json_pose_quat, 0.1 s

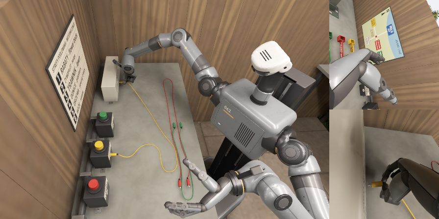R 286 -749 38, 39 -7 -92, -84 -44 -32, 0, tips 16 36 107, 24 52 109, 6 45 63, -14 43 56. L 547 95 414, 53 -85 7, -80 -46 39, 96, tips 17 13 122, 29 -106 123, 6 -107 125, -18 -107 121. Base. Camera 727 225 931, -43 -52 -73, -81 58 6
{"right": {"position": [0.286, -0.749, 0.038], "rotation": [0.076, -0.829, 0.523, -0.185], "gripper": 0.000, "thumb": [0.016, 0.036, 0.107], "index": [0.024, 0.052, 0.109], "middle": [0.006, 0.045, 0.063], "ring": [-0.014, 0.043, 0.056]}, "left": {"position": [0.547, 0.095, 0.414], "rotation": [0.477, 0.648, -0.206, 0.557], "gripper": 0.096, "thumb": [0.017, 0.013, 0.122], "index": [0.029, -0.106, 0.123], "middle": [0.006, -0.107, 0.125], "ring": [-0.018, -0.107, 0.121]}, "base": [0.000, 0.000, 0.000]}

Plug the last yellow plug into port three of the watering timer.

{"right": {"position": [0.292, -0.752, 0.040], "rotation": [0.075, -0.829, 0.522, -0.187], "thumb": [0.019, 0.046, 0.103], "index": [0.023, 0.043, 0.103], "ring": [-0.013, 0.043, 0.056]}, "left": {"position": [0.547, 0.096, 0.415]}}
